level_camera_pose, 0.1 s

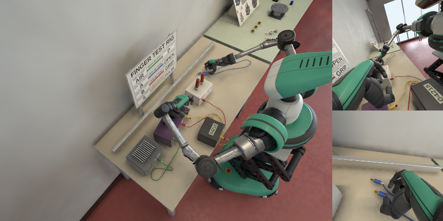R 263 1152 1061, -35 92 -19, -49 -1 87, 13, tips 17 27 106, 18 67 107, 6 44 74, -10 40 66, -21 39 60. L 94 943 611, 50 86 10, -43 35 -83, 11, tips 17 -28 106, 17 -66 108, 7 -44 74, -10 -40 66, -21 -39 60. Base. Camera 1185, -4 85 53, 100 5 0
R566788515465592481451499587013t500500500i500500500m500500500r500500500l500500500 L523736403550586510457535417011t500500500i500500500m500500500r500500500l500500500 B500500500

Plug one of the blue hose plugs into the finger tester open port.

R565793515465592481451499587011t500503499i500498499m500500499r500500499l500501500 Li499500500m500500499r500500499l500500499
